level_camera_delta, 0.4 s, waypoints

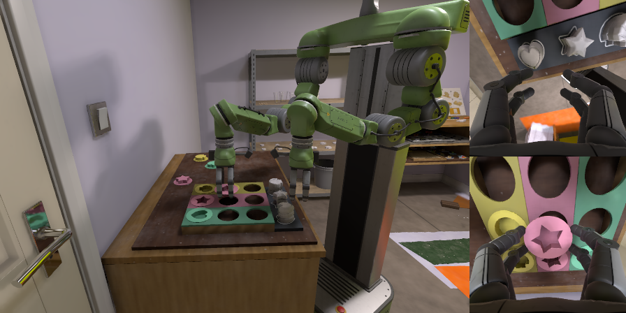R -40 366 735, 0 100 0, -2 0 -100, 70, tips 18 -42 147, 18 44 147, -18 44 147, -18 -43 147. L 191 350 662, 0 100 0, 26 -1 96, 47, tips 19 31 147, 18 -31 147, -18 -31 147, -18 31 146. Base. Camera 456, -1 33 95, 100 3 0

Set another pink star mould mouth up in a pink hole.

R508520492500498500485t500503500i500497500m500497500r500503500 L500500500500500500499t500501500i500500500m500500500r500500500 B500500500
